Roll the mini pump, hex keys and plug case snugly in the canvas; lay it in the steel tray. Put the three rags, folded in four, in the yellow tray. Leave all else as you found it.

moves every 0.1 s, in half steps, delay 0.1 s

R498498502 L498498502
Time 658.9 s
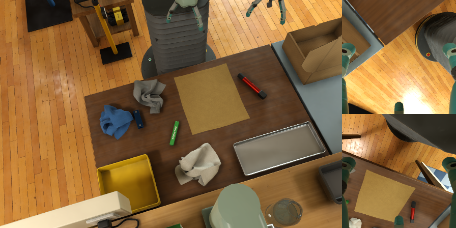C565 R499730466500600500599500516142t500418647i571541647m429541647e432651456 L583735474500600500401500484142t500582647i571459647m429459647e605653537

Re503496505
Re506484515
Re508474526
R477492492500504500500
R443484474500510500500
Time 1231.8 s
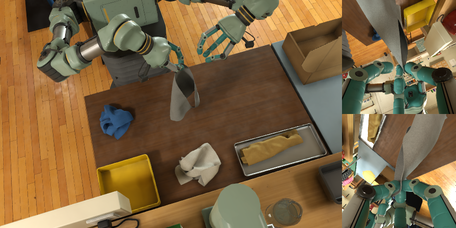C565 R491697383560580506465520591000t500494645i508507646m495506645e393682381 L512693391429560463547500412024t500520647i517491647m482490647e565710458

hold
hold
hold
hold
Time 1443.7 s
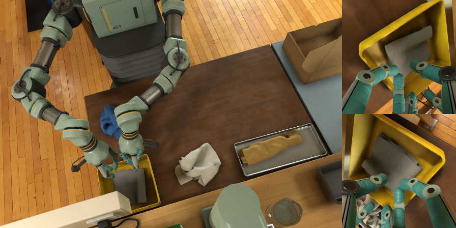C565 R423763315529590467482538591016t500472647i508505647m491505647e351719378 L443763321493590457533462414016t500528647i508495647m491495647e486721404

R479452507502498500500 L525452520
R477452506 L527452521504500503500
R477450506504498501500 L531452521
R475452506 L531452521
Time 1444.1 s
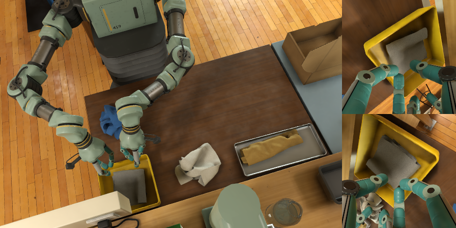C565 R420756316529590468482538591016t500472647i508505647m491505647e349715378 L446756323493590457533462414016t500528647i508495647m491495647e491719404

R475452504504500503500 L531454521504500501500
R477454504 L529454521
R483466503 L519464517
R489478504 L512478512
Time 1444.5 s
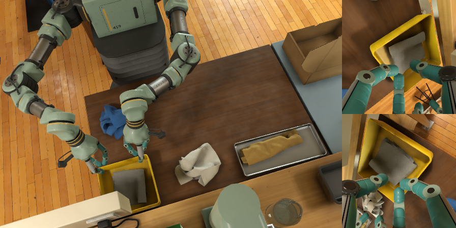C565 R416749316528591470482536591016t500472647i508505647m491505647e347711379 L450749326492591459533464413016t500528647i508495647m491495647e495715405

hold
hold
hold
hold
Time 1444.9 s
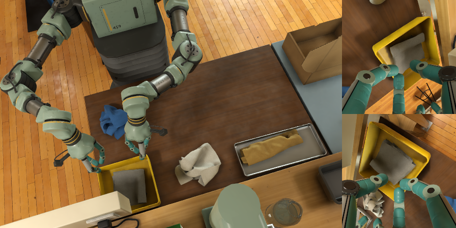C565 R414747316528591470481536592016t500472647i508505647m491505647e347710379 L452747327492591459533464413016t500528647i508495647m491495647e497714405

hold
L502496502
hold
hold
L500498502
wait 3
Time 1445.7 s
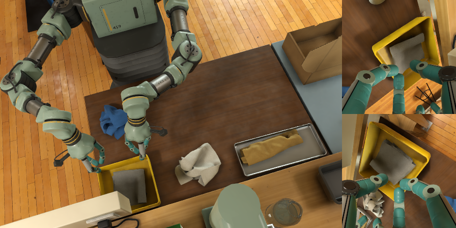C565 R414747316528591470481536592016t500472647i508505647m491505647e347710379 L452747327492591459533464413016t500528647i508495647m491495647e497714405

R501498516 L505498519
R501502529 L509500534
R499504540 L512500549
R498504546e474500510 L511502555
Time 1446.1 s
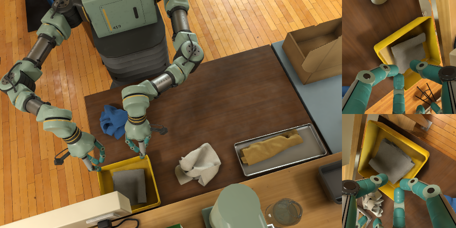C565 R415747318528591470481536591016t500472647i508505647m491505647e346710380 L452747329492591459533464413016t500528647i508495647m491495647e498714405

R498504546 L511502557
R498506546 L511502555
R496508546 L511502555
R496508546502498500500 L509504554502500502500
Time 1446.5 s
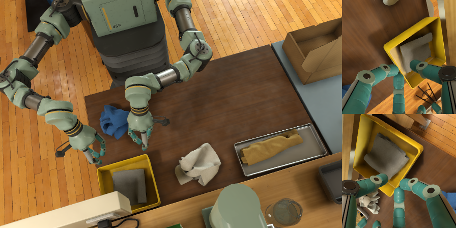C565 R414748325528591470482536591016t500472647i508505647m491505647e341710381 L454748337492591459533464413016t500528647i508495647m491495647e506716407

R496508548507494505500 L507506554507496505500
R496510548510490512500 L503510553514490511500
R496512548515488517500 L500514551520484514500
R496514548517486519500 L500514551522482516500
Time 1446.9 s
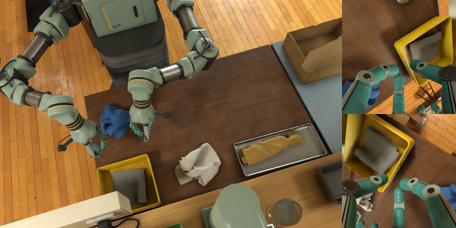C565 R413750332526593473478533592016t500472647i508505647m491505647e338710383 L454749345490592462537468413016t500528647i508495647m491495647e512716409

R496516550519484521500 L498516550522482516500
R496516550517484521500 L498516550522482516500
R496516550517484521500 L498516550522480516500
R496516550517484519500 L498516550524480516500
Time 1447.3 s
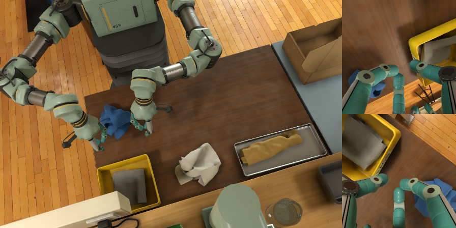C565 R412753339517597484467521592016t500472647i508505647m491505647e340707382 L454752352486595472547482414016t500528647i508495647m491495647e515716410

R496514548519484519500 L498516550524480516500
R496514546517484519500 L498514548522482516500
R498510534514488514500 L500510536516486513500
hold
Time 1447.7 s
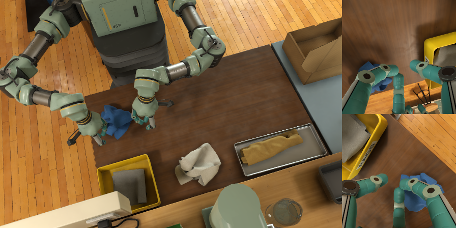C565 R411756347509599494458509590016t500472647i508505647m491505647e343706381 L453755360480596481557496418016t500528647i508495647m491495647e519716412

R498500510503498505500
hold
hold
hold
hold
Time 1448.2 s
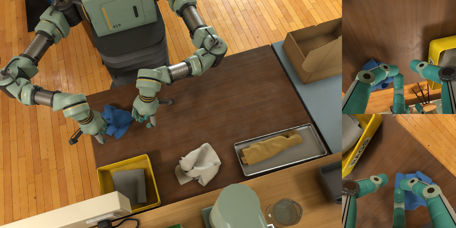C565 R411757348506600497456505590016t500472647i508505647m491505647e344705380 L453756362478596484559500419016t500528647i508495647m491495647e520717413

hold
L502498502
hold
hold
Lt500513500i499501500m502501500
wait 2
Li499500500
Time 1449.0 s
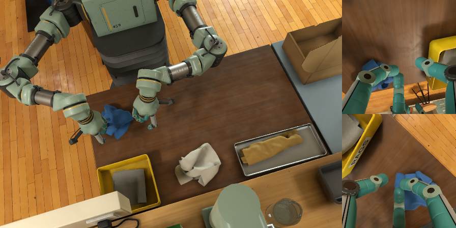C565 R411757348506600497457505590016t500472647i508505647m491505647e344705380 L453756362478596484559500419022t500539647i508496647m493495647e520717413

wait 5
R498498498498502500500 L489502502511498506500
R495498493498506502500 L480508501522496512500
R492498488498508502500 L469514501534494516500
R490500486498508502500 L465516500537494518500
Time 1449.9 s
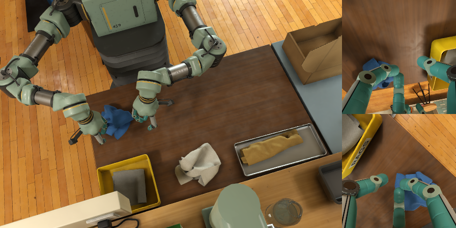C565 R411757348506600496457506590016t500472647i508505647m491505647e344705381 L452756362476596488560504420023t500541647i508496647m493495647e519717412

R490500486498508502500 L465516500539494519500
R488500486498510502500 L465514502539492521500
R488498486496510501500 L467514503539492521500
R488498486496510501500 L467516503539492519500
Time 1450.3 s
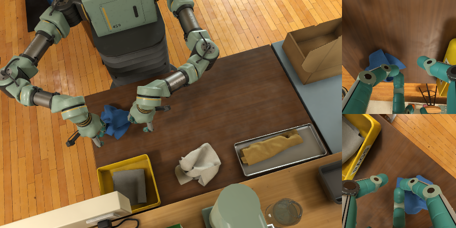C565 R409757345505600495461506592016t500472647i508505647m491505647e344705381 L446759362467594507561526425023t500541647i508496647m493495647e512718409

R490498484496510501500 L465516502539492519500
R490498484498510502500 L465516502539492519500
R490500486498510502500 L465516502539492519500
R490500486498508502500 L465518502537492520500
